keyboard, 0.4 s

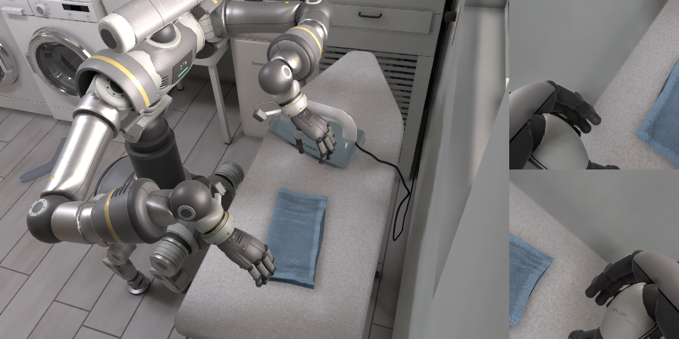R -72 793 520, 0 100 0, 92 0 -40, 36, tips 13 15 105, 18 63 106, 3 64 105, -11 64 102, -23 66 92. L 65 769 805, 2 100 3, -81 -1 59, 44, tips 12 -11 104, 18 -68 105, 3 -68 105, -10 -68 102, -23 -70 92. Camera 1784, -6 71 70, 100 9 0

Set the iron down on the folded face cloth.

R> a42 r18 s11 e5 x1 L> d2 r29 w17 k1 e15 j1 z6 thumb 0 2 0 index 0 -2 0 middle 0 -2 0 ring 0 -2 0 little 0 -2 0
